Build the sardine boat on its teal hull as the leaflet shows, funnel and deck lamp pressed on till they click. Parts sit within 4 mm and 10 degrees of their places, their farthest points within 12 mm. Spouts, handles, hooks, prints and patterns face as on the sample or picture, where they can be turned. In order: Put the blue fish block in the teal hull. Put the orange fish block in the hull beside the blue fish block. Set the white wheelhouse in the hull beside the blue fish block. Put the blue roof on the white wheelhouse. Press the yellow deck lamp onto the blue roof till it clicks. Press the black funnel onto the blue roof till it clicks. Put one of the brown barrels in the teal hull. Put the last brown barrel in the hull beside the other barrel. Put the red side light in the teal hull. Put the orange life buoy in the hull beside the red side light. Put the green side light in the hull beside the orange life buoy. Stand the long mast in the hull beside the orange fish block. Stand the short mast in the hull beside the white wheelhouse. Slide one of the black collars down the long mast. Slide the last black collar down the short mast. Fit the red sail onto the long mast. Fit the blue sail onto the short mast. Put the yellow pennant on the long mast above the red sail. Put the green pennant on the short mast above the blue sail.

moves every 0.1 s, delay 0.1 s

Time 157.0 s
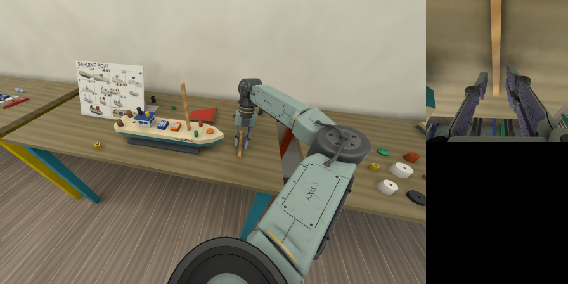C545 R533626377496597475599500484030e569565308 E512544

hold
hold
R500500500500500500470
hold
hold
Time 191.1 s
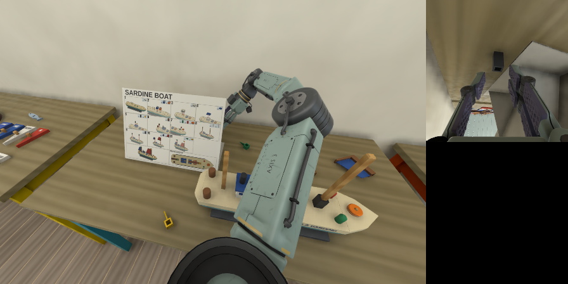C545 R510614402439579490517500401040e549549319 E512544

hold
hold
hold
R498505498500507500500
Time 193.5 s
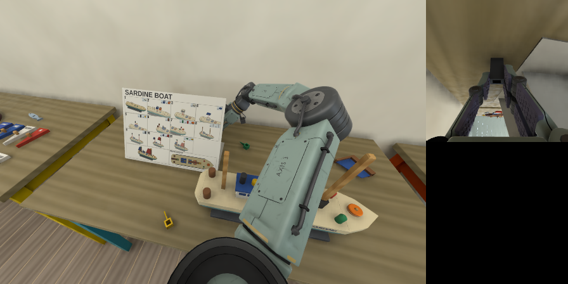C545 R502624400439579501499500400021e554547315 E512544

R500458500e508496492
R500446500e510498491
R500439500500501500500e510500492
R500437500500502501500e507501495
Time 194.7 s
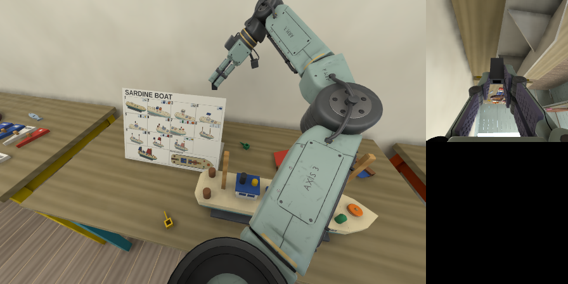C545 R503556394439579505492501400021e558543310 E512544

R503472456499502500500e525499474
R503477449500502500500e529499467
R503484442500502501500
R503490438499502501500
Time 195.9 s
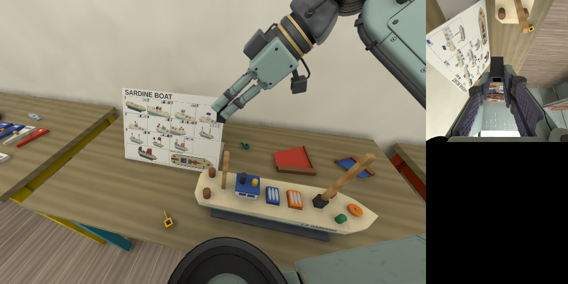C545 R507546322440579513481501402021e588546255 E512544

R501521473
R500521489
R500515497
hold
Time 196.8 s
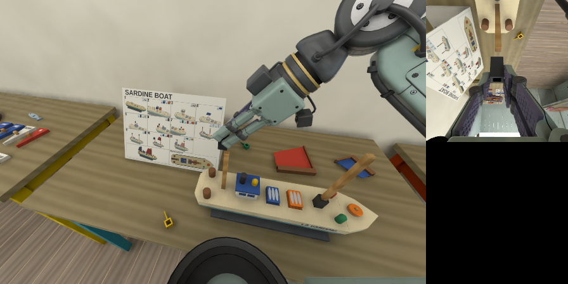C545 R509555312440579511481500402021e591553242 E512544

R506504498
R503505499
R501507499
R500509500
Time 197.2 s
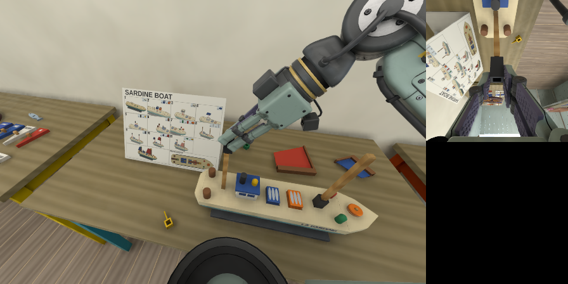C545 R511557311440580511481499402021e592555240 E512544

R500509500
R500506500
hold
hold
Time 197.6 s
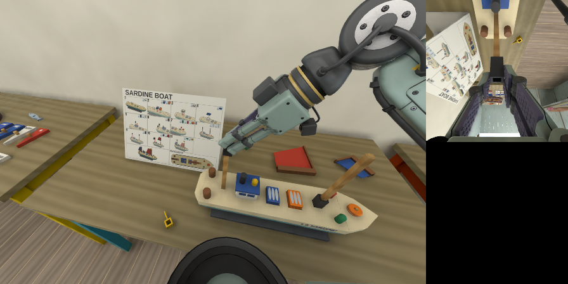C545 R511559311440579512481500402021e592557240 E512544

R499499500
R499493500
R498488501
R497488500
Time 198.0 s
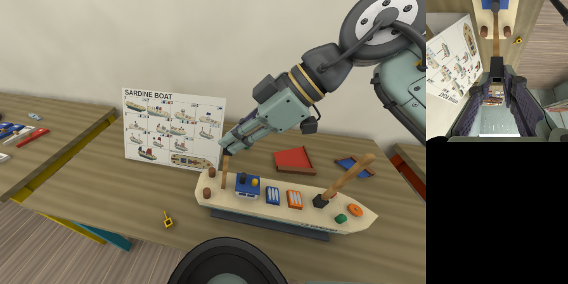C545 R511557311440580511481499402021e592555240 E512544

R495492501
R493495502
hold
R498499500
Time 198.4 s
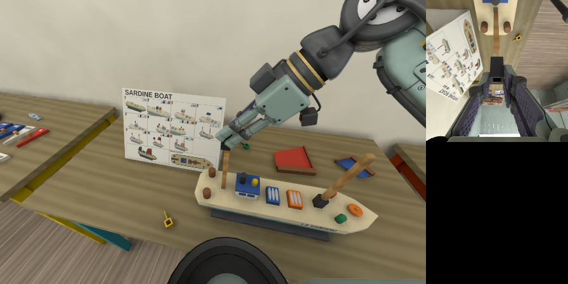C545 R509554311441580511481499402021e591551242 E512544

hold
hold
R503504500
R506508499
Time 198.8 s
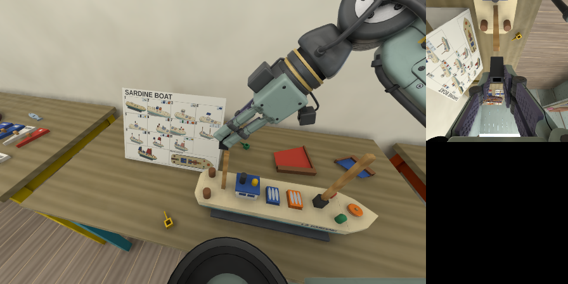C545 R509554311441580511481499402021e591551242 E512544

R506510499
R503510500
R501512500
R500512500e503509498
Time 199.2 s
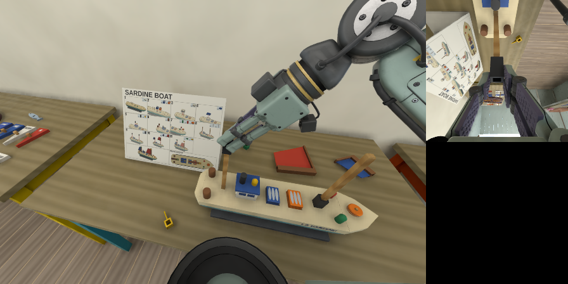C545 R511558311440580511481499402021e592554240 E512544

R500507500e502506499
R500503500e501503501
hold
hold
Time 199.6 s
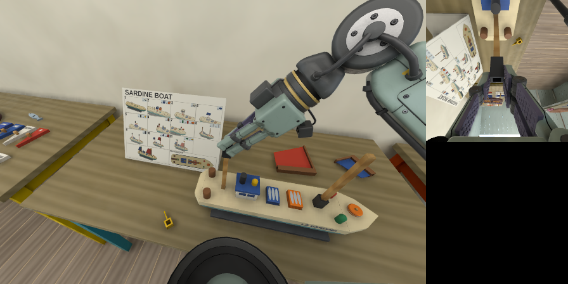C545 R511561311440580511481499402021e592557240 E512544

R500507500
R500516500
R500526501
R500532501
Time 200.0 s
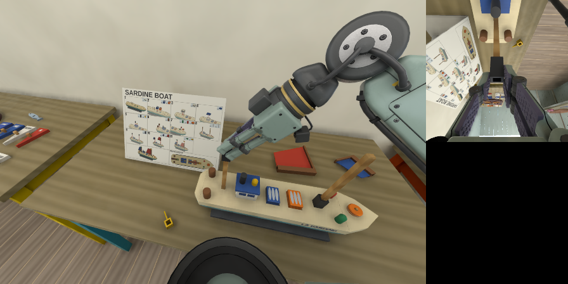C545 R511565311440580511481499402021e593558240 E512544

R500536501
R500537500
R500537500e503522492
R500536500e502521493
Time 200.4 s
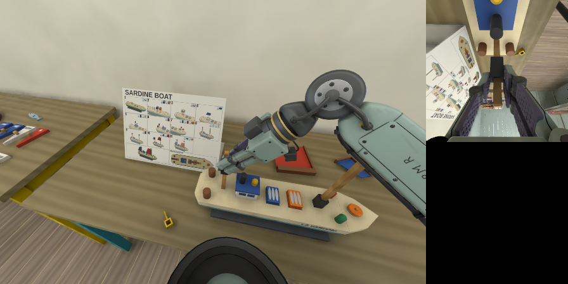C545 R510581311440579510482499402021e594566237 E512544

R500534500e501519495
R500532500e501517493
R500524500e500512496
R500517499e500508495
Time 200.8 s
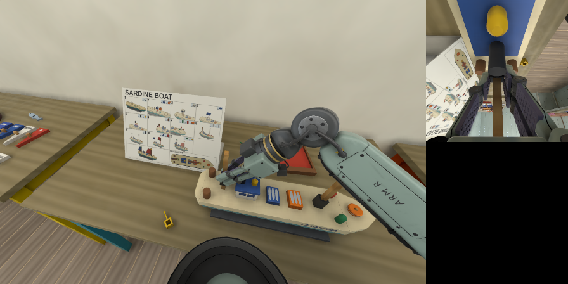C545 R510595311440579510482499402021e595575234 E512544

R500509499e500505497
hold
R500500500
hold
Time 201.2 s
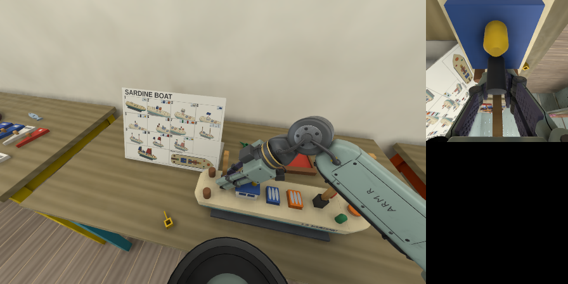C545 R511598311440580511481499402021e595578233 E512544

R500499500500500500511
hold
R500500500
hold
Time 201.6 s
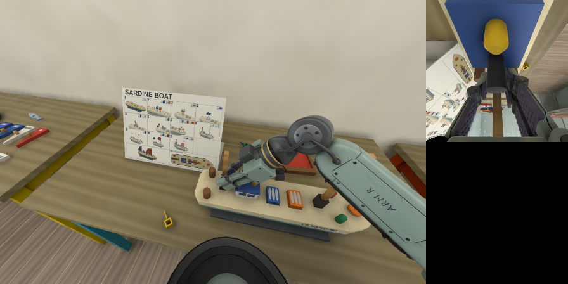C545 R510598311441580511481499402032e595577233 E512544

hold
hold
R507491499
R514481497
R517472497
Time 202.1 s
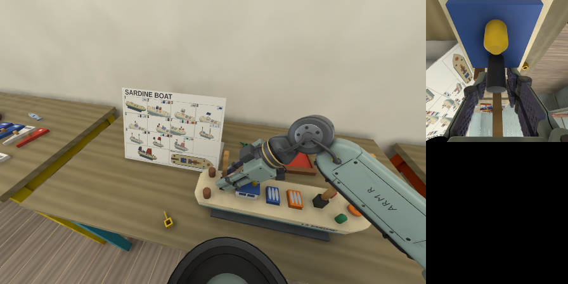C545 R511596311440580511481499402032e595577233 E512544

R516467497500500500504
R513457498
R509449498500499499505e499475509
R504450499500490496500
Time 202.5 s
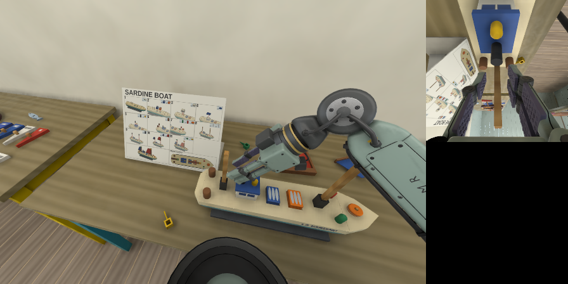C545 R518582310441580511481500402036e594571231 E512544

R501455500501480493500
R500465502503473490500
R501473503504470489500
R502479505506469489500
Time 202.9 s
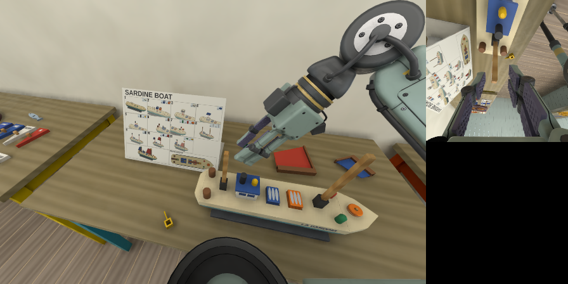C545 R520563310447585500505503400039e593558245 E512544

R502482507507469489500e489473533
R503485510508469490500e488475529
R504487513509470491500e488479525
R505492516510469493500e490486523
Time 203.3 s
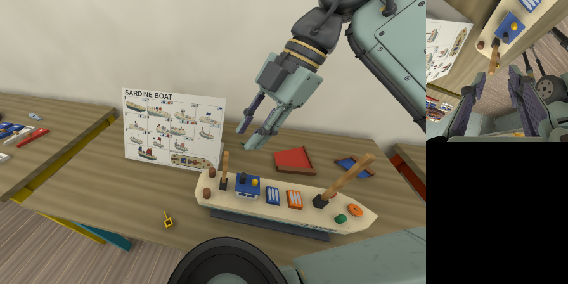C545 R521555313464593488549508413039e589548260 E512544

R506497518511470494500e492494522
R506502520512469495500e495500519
R505507520512470497500e498502511
R504514517512471498500e501500498
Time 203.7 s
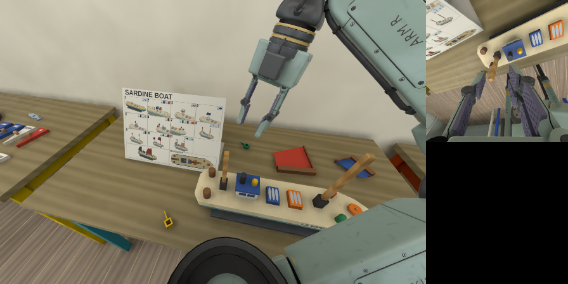C545 R523553320478597490583513445039e585545270 E512544

R504519513512473500500e503500488
R502519507509479500500e505505489
R501517504507485501500e505507491
R500510501504492501500e504505493
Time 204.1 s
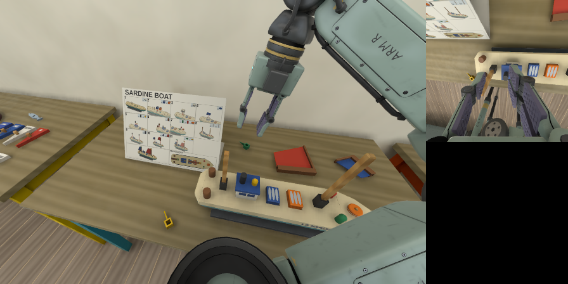C545 R524560326481598497597518483039e586546268 E512544

hold
R500500500
hold
hold
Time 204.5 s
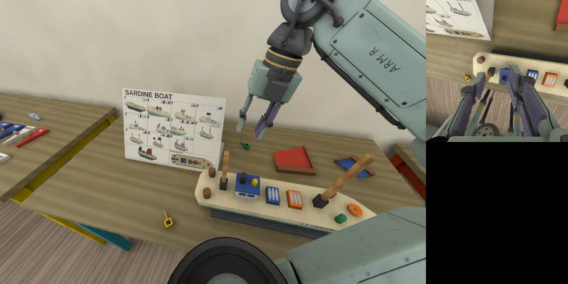C545 R525562326481598500598519491039e587547266 E512544

B501496500
B502490500
B504483500
B505477500
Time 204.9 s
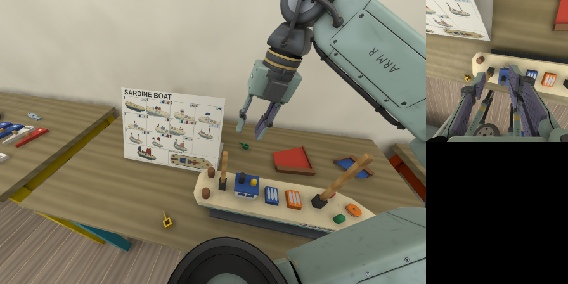C545 R525562326481598500598519490039e587547266 E512544

B506472500
B508467500
B509463500
B509460500
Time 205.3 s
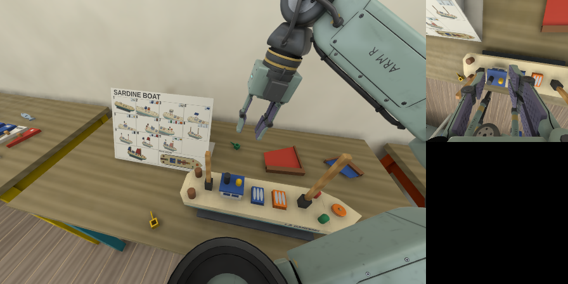C545 R525562326481598500598519490039e587547266 E512544

B509459500
B509460500
B509460500
B509461500
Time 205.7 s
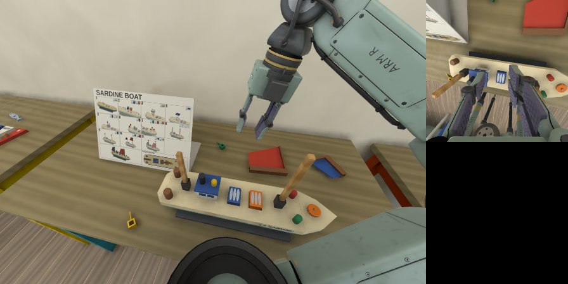C545 R525562326481598500598519490039e587547266 E512544

B508465500
B507469500
B506475500
B504482500
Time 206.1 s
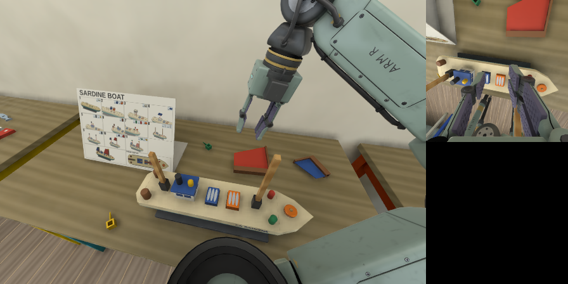C545 R525562326481598500598519490039e587547266 E512544

B503488500
B501494500
hold
hold
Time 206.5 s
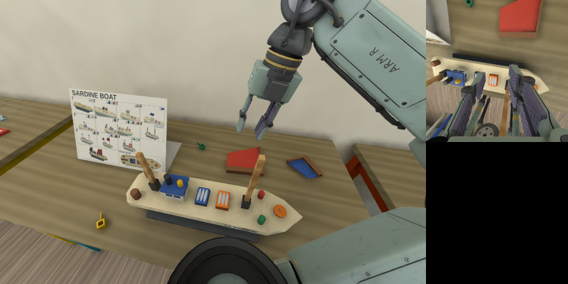C545 R525562326480598500598519490039e587547266 E512544

hold
hold
R502511504499494499500e500499500
R503522508498487499500e499500503
